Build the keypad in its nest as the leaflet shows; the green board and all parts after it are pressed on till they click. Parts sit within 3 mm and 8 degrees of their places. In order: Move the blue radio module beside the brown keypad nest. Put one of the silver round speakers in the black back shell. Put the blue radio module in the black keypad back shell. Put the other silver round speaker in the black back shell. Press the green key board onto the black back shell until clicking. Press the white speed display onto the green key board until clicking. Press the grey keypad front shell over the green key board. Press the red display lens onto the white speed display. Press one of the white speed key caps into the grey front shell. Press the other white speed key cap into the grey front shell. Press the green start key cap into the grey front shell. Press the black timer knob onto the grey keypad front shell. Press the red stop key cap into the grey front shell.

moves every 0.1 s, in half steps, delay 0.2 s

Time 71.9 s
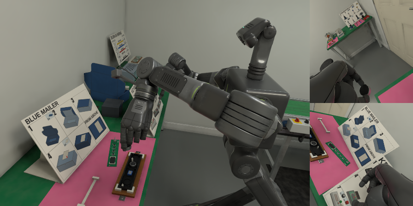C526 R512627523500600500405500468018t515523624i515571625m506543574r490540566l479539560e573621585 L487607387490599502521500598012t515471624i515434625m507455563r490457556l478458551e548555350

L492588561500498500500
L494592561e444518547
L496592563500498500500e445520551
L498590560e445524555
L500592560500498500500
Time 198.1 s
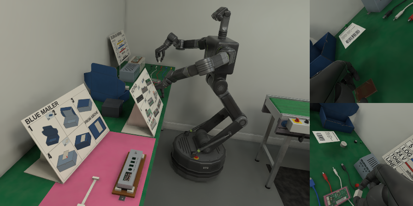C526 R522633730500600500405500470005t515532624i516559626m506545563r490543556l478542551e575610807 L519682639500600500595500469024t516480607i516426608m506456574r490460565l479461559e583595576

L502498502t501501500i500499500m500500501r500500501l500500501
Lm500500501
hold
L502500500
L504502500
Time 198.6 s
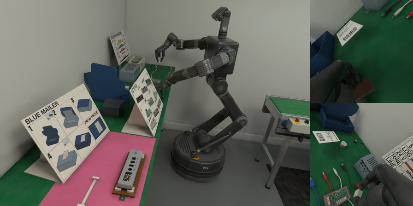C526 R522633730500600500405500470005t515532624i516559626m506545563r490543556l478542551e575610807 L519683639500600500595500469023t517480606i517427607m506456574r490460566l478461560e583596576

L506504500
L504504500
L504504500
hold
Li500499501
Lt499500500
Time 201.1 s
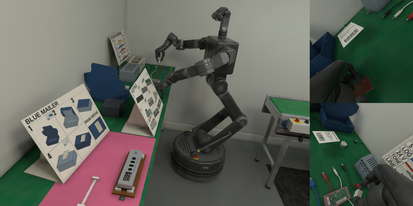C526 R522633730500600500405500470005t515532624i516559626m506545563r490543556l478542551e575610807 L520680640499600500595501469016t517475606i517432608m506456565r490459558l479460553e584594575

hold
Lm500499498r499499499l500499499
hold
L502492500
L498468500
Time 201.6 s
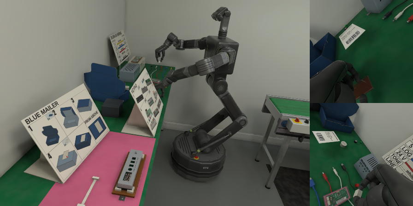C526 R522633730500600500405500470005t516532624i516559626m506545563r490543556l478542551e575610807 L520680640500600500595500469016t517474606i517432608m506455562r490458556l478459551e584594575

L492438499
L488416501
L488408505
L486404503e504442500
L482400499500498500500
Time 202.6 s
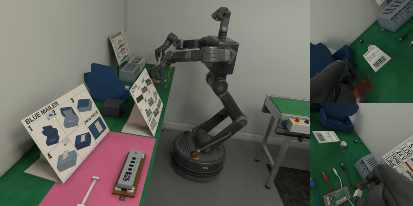C526 R522633730500600500405500470005t516532624i516559626m506545563r490543556l478542551e575610807 L510639638499600500597501475016t517474606i517432608m506455562r490458556l478459551e587574575

L447404482500484500500e486458525
L447406482498484500500e484458529
L447410482498484500500e481464531
L447408484500484500500e477468534
L447408486500484500500e475466540
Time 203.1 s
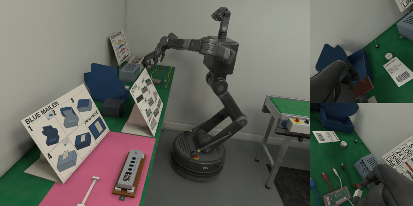C526 R522633730500600500405500470005t516532624i516559626m506545563r490543556l478542551e575610807 L496616633500600500599500488016t517474606i517432608m506455562r490458556l478459551e584564581

L455418488500486502500
L469440489500490502500
L485466493
hold
hold
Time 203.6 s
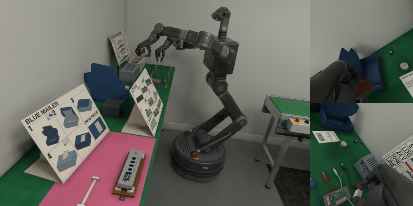C526 R522633730500600500405500470005t516532624i516559626m506545563r490543556l478542551e575610807 L488601631500600500600500497016t517474606i517432608m506455562r490458556l478459551e579558588

hold
hold
B500502500
Li501506498r500499499 B500507499
L502498498t499497500 B500512498
B500517497
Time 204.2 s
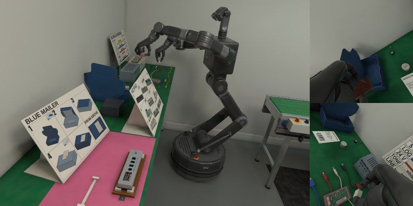C526 R522633730500600500405500470005t516532624i516559626m506545563r490543556l478542551e575610806 L488601630500600500600500496016t517474606i518432608m506455562r490458556l478459551e579558587

L503500492500498500500 B500522497
L502498496 B499528496
L502498498500500500500 B499532495
B500537494
B500540494
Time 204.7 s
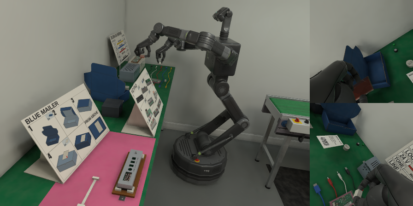C526 R524633718500600500404500472005t516532624i516559626m506545563r490543556l478542551e578610795 L488601619500600500600500495016t516475607i518433608m506455562r490457556l478459551e579558576

B500545494
B499549493
B499553492
B499556492
B500559492
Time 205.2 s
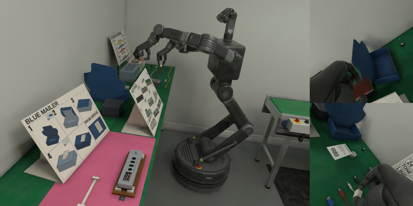C526 R526633696500600500403500474005t516532624i516559626m506545563r490543556l478542551e582610773 L487601598500600500600500493016t516475607i518433608m506455562r490457556l478459551e577558554

B500563491
B500565490
B499568490
B499569489
Lt501496498i500504498 B500571489
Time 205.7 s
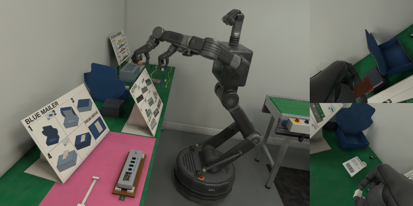C526 R528633667500600500403500477005t516532624i516559626m506545563r490543556l478542551e586610742 L486601570500600500599500490016t516475607i518433608m506455562r490457556l478459551e575558524

B500573489
B500574490
Rt500517495 B499574489
B500575489
B499575489
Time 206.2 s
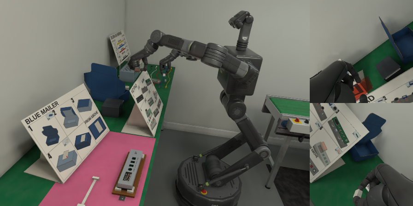C526 R529633637500600500402500481005t516532624i516559626m506545563r490543556l478542551e590610707 L483601541500600500599500486016t517475607i517432607m506455562r490457556l478459551e570558489

B500574489
B499574489
B500572489
B499571490
B500568490
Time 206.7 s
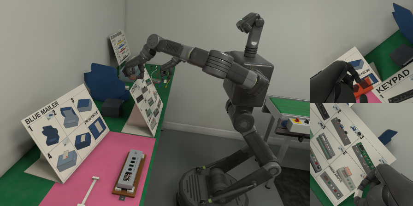C526 R529633603500600500401500485005t514532624i516559626m506545563r490543556l478542551e593610670 L480601509500600500598500482016t517475607i517432607m506455562r490457556l478459551e564558454

Rt502518494 B500567490
B500565490
B499562491
B499559491
B500555492
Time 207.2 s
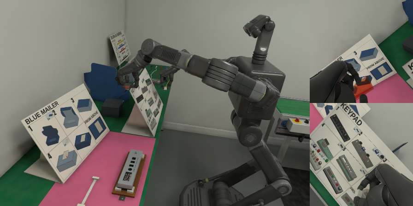C526 R527633570500600500401500488005t514532624i516559626m506545563r490543556l478542551e594610638 L475601479500600500598500478016t517475607i517432607m506455562r490457556l478459551e558558423

B500551492
B500548493
B499544493
B499539494
B499535495
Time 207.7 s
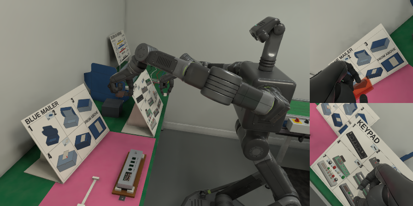C526 R526633550500600500400500491005t514532624i516559626m506545563r490543556l478542551e594610614 L471601460500600500597500476016t517475607i517432607m506455562r490457556l478459551e552558399

Rt503517494 B500530496
B500525497
B500520497
B500516497
B500510498
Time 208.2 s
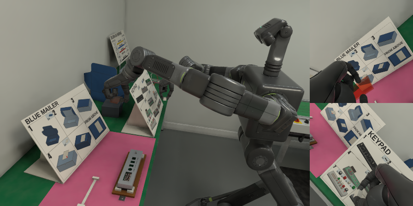C526 R524633537500600500400500492005t515532624i516559626m506545563r490543556l478542551e594610600 L469601447500600500597500475016t517475607i517432607m506455562r490457556l478459551e549558386

B500505500
B502506500
B506515500
B511529500
B517542500
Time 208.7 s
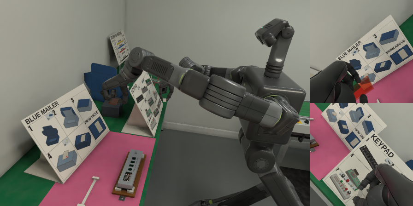C526 R524633534500600500400500493005t515532624i516559626m506545563r490543556l478542551e593610595 L468600445499600499597501474016t517475607i517432607m506455562r490457556l478459551e547558381

B521552500
B523557500
B524559500
B523556500
B520550500
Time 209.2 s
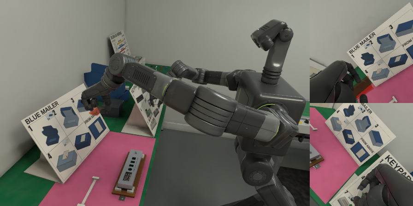C526 R506633506500600501400500493005t515532624i516559626m506545563r490543556l478542551e578610571 L450601416500600500597500474016t517475607i517432607m506455562r490457556l478459551e532558357

B516540500
B511527500
B505513500
hold
hold
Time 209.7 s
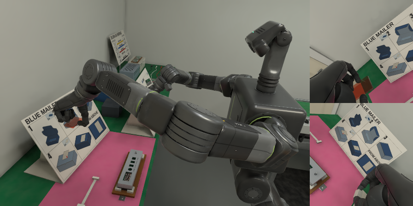C526 R498633491500600501400500493005t515532624i516559626m506545563r490543556l478542551e568610555 L442601402500600500597500474016t517475607i517432607m506455562r490457556l478459551e522558341

hold
hold
hold
hold
hold
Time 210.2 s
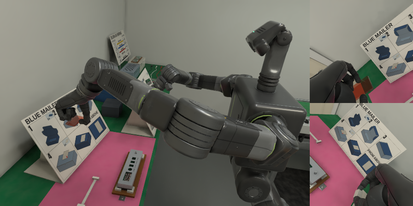C526 R498633492500600500400500493005t515532624i516559626m506545563r490543556l478542551e568610555 L442601403500600500597500474016t517475607i517432607m506455562r490457556l478459551e522558341

hold
hold
hold
L519524507
L539552516500498500500
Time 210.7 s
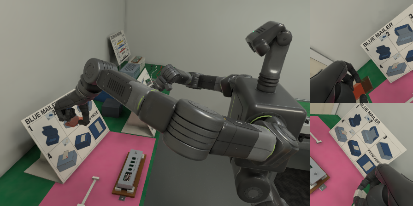C526 R498633493500600500400500493005t515532624i516559626m506545563r490543556l478542551e568610555 L442601403500600500597500474016t517475607i517432607m506455562r490457556l478459551e522558341

L556578526500496500500
L561584531
L565590531500496500500
L562590525500496500500
L564588525500496500500e494518499
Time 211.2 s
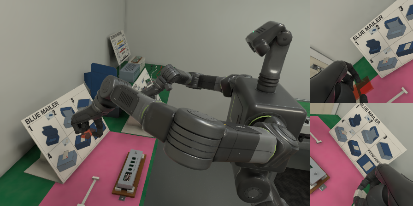C526 R498633492500600500400500493005t515532624i516559626m506545563r490543556l478542551e568610555 L455619409499600500597501477016t517475607i517432607m506455562r490457556l478459551e522562337

L569584526502496500500
L571582528502496500500
L569582526500496498500
L565584529
L561584531500496500500
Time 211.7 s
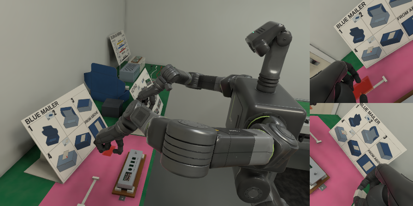C526 R498633492500600500400500493005t515532624i516559626m506545563r490543556l478542551e568610555 L473643416500600500598500481016t517475607i517432607m506455562r490457556l478459551e520568338

L557586530
L548584525t499497499
L535580515500498500500e480544527
L522576509
L508558501
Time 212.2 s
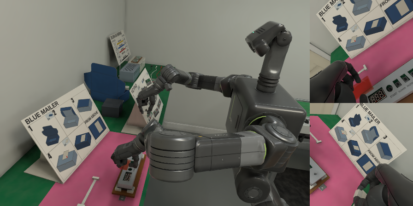C526 R498633493500600500400500493005t515532624i516559626m506545563r490543556l478542551e568610555 L484664422499600500599501483016t516475607i517432607m506455562r490457556l478459551e513580346

L502542500
L500520498
hold
hold
hold
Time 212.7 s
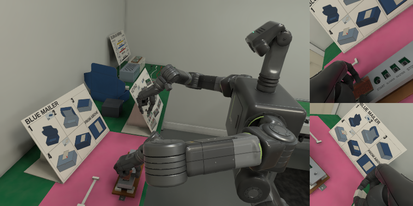C526 R498633493500600500400500493005t515532624i516559626m506545563r490543556l478542551e568610555 L485672422500600500599500483016t516475607i517432607m506455562r490457556l478459551e512586348

L502498498500496502500
L501498496500494502500
hold
L502498498500498500500
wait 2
L502500498
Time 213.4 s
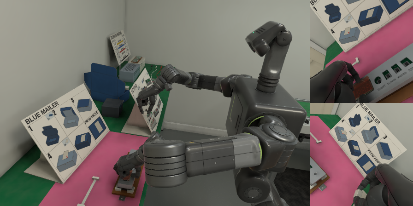C526 R498633493500600500400500493005t515532624i516559626m506545563r490543556l478542551e568610555 L485672422499600500599501486016t516475607i517432607m506455562r490457556l478459551e512586348

L502502498500502500500
L502504498
L502502498
hold
hold
L502500500
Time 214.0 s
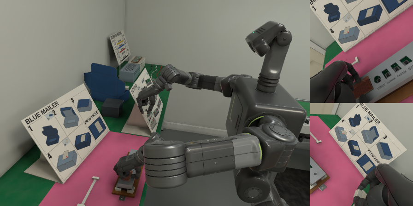C526 R498633493500600500400500493005t515532624i516559626m506545563r490543556l478542551e568610555 L485673422499600500599501485016t516475607i517432607m506455562r490457556l478459551e512587348

L502500502500498500500
L502502502
hold
L500504498
hold
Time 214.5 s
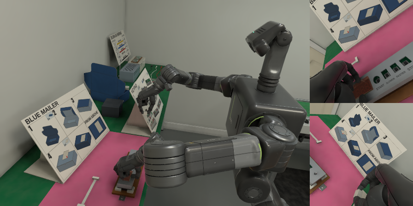C526 R498633493500600500400500493005t515532624i516559626m506545563r490543556l478542551e568610555 L485673422499600500599501486016t516474606i517432607m506455562r490457556l478459551e512587349

hold
L500498500
hold
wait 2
Lt502497498i501504499
L502498500
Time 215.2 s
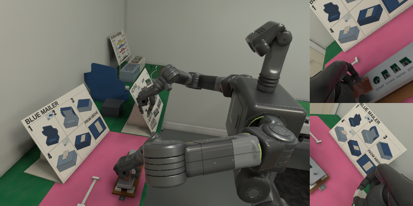C526 R498633493500600500400500493005t515532624i516559626m506545563r490543556l478542551e568610555 L485673422499600500599501486016t516475606i517432607m506455562r490457556l478459551e512587349

hold
hold
hold
Lt500498499i500504499
Lt500499500i500501500
Lt500501500i500499500
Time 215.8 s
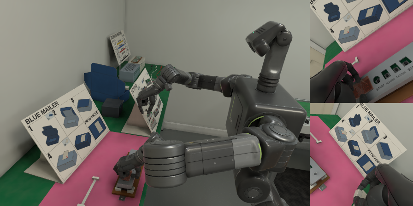C526 R498633493500600500400500493005t515532624i516559626m506545563r490543556l478542551e568610555 L485673422499600500599501486016t517474606i518432607m506455562r490457556l478459551e512587349

Lt500502500
Lt500502500i500498500
Lt500503500i500498500
Lt499505500i499495500m500500502r500501501l500501501
Li499494500m500501506r500503503l500501504
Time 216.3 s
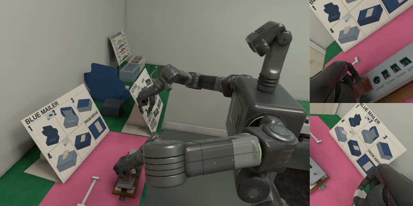C526 R498633493500600500400500493005t515532624i516559626m506545563r490543556l478542551e568610555 L485673422499600500599501486020t517478606i517430607m506455562r490457556l478459551e512587349

Lt499502500i499495500m500501509r500500505l500501503
Li499497500m500501507r500501504l501501506
L502496498m500500505r500500506
L502488498m500500503l501501504
L502480498r500500504l500500502
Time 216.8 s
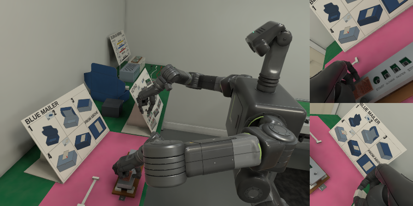C526 R498633493500600500400500493005t515532624i516559626m506545563r490543556l478542551e568610555 L485673422499600500599501486025t516481606i516424607m506457572r490459562l479461557e512587349

L502482500i500501500l500500501
Li500502500m500500501
hold
hold
hold
Lt501495500i501505500
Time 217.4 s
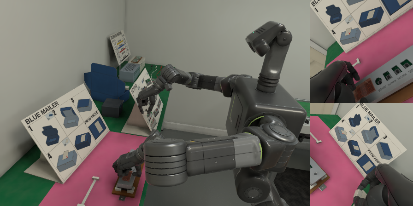C526 R498633493500600500400500493005t515532624i516559626m506545563r490543556l478542551e568610555 L485670422499600500599501486025t516481606i516426607m506457574r490460566l479461559e512585348

Lt501490500i501511500
Lt501490500i501511500
Lt501493500i501505500
Lt500499500
Lt500502499i501504498m500500499r500500499l500500499
Lt500504500i500502500m500499500r500500501l501500500
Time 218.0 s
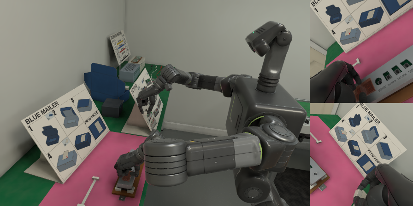C526 R498633493500600500400500493005t515532624i516559626m506545563r490543556l478542551e568610555 L485670422499600500599501486009t517470606i518436608m506457574r490460566l479461559e512585348

Lt501498500m500500501
Lt500496500m500500501r500500501l500500501
Lt500496500
Lt500496498i501505498m500500498r500500499l500500499
Lt500499500i500501500m500500499r500501500l500501500
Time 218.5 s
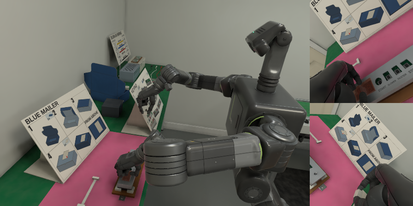C526 R498633493500600500400500493005t515532624i516559626m506545563r490543556l478542551e568610555 L485670422499600500599501486007t517469606i518438608m506457574r490460566l479461560e512585348

L502498498t500498499i500502499r500500499l500500499
Lt500501501i499498501m500500501r500500501l500500501
L504502497
L504506497
L504510497
L502510500r500500499
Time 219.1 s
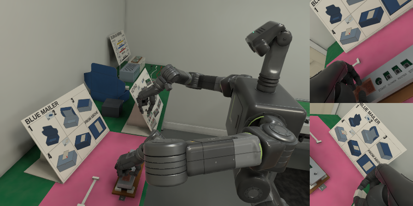C526 R498633493500600500400500493005t515532624i516559626m506545563r490543556l478542551e568610555 L485671422499600500599501486005t518468606i518439607m506457574r490460567l479461560e512586348

Rt503517495 L502508500
Li500499501
Lt500500501
hold
hold
